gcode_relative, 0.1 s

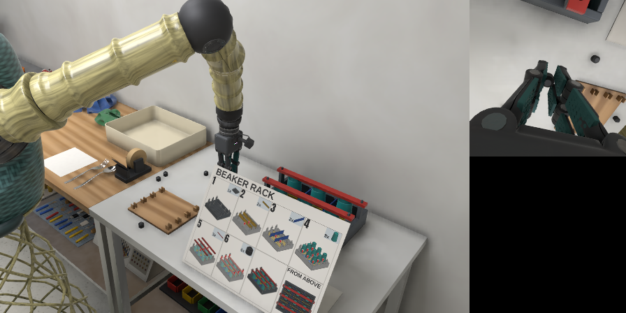R 712 -225 132, 0 0 -100, -97 -23 0, 13. Camera -37 -1252 926, 52 69 -50, 80 -59 2

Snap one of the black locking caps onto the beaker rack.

G91 G1 X3.7 Y-20.4 Z4.5 A0.0 B0.0 C0.0 S0.0
